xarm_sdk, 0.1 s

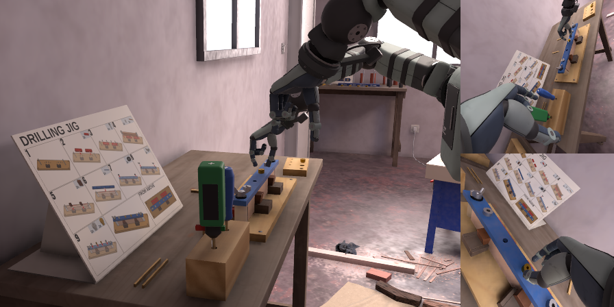R 560 -120 110, -1 16 -99, 97 25 3, 10, tips 13 23 105, 13 56 106, 5 35 61, -8 34 55. L 415 318 284, 1 0 -100, -86 51 -1, 48, tips 13 2 105, 12 -80 106, 5 -36 62, -9 -34 55. Base. Camera 303 1098 432, 27 -94 -23, -96 -27 0
right.set_servo_cartesian([560.5, -119.8, 110.0, 178.1, -9.2, 105.0])
right.set_gripper_position(110)
right.move_thumb(12.5, 22.5, 104.5)
right.move_index(12.8, 55.9, 105.9)
right.move_middle(5.3, 35.3, 61.2)
right.move_ring(-8.2, 33.9, 55.4)
left.set_servo_cartesian([414.9, 318.2, 283.7, -179.6, -0.1, -120.6])
left.set_gripper_position(505)
left.move_thumb(12.7, 2.1, 104.5)
left.move_index(12.5, -80.4, 105.6)
left.move_middle(5.5, -36.4, 62.1)
left.move_ring(-8.5, -33.9, 55.3)
base.move(0.0, 0.0, 0.0)

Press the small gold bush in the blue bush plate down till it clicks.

right.set_servo_cartesian([561.1, -119.4, 109.6, 178.1, -9.1, 105.0])
right.set_gripper_position(67)
right.move_thumb(12.5, 26.0, 104.5)
right.move_index(12.8, 50.4, 105.9)
right.move_middle(5.3, 36.4, 62.2)
right.move_ring(-8.2, 33.9, 54.9)
left.set_servo_cartesian([414.7, 317.9, 283.8, -179.7, 0.0, -120.6])
left.set_gripper_position(499)
left.move_thumb(12.6, 1.5, 104.3)
left.move_index(12.4, -79.8, 105.4)
left.move_middle(5.5, -36.4, 62.2)
left.move_ring(-8.5, -33.9, 55.4)
base.move(0.1, 0.1, 0.0)
